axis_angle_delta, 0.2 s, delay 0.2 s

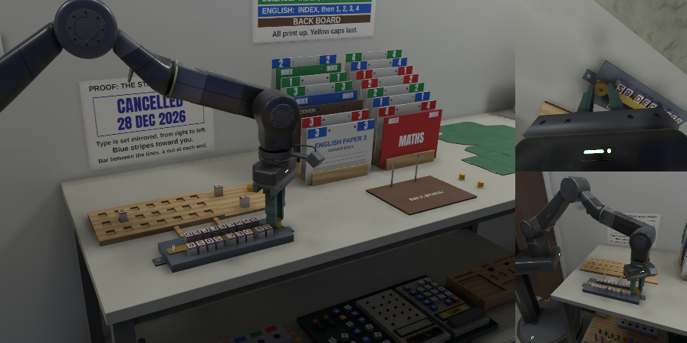R 613 -443 889, 0 0 -100, -97 -23 0, 24. Base. Camera -112 -1001 1343, 72 60 -36, 64 -77 0

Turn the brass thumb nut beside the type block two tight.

position: 0.0 -0.1 0.0; rotation: 0.00 -0.01 -1.00 47.9; gripper: 0.0
base: 0.0 0.0 0.0
